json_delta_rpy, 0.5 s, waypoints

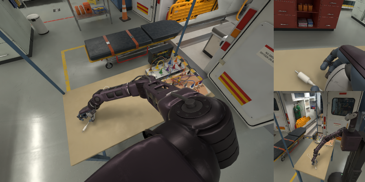R 457 47 899, -35 38 -86, 75 66 -2, 20, tips 13 16 90, 14 62 91, 6 37 63, -8 34 56, -18 33 49. Base. Head -40 57. Camera 105 -47 1552, 41 -35 -84, -65 -76 0

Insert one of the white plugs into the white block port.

{"arm": {"position": {"x": 0.9, "y": 12.3, "z": -25.9}, "rotation": {"roll": 4.6, "pitch": 2.3, "yaw": 3.1}, "grip": 0.26, "thumb": {"thumb_x": -0.3, "thumb_y": -0.4, "thumb_z": 0.0}, "index": {"index_x": -0.6, "index_y": -0.1, "index_z": -0.1}, "middle": {"middle_x": 0.0, "middle_y": 0.0, "middle_z": 0.1}, "ring": {"ring_x": 0.0, "ring_y": 0.0, "ring_z": -0.1}, "little": {"little_x": 0.1, "little_y": 0.0, "little_z": 0.1}}, "base": {"forward": 0.0, "left": -0.2, "turn_left": 0.0}}
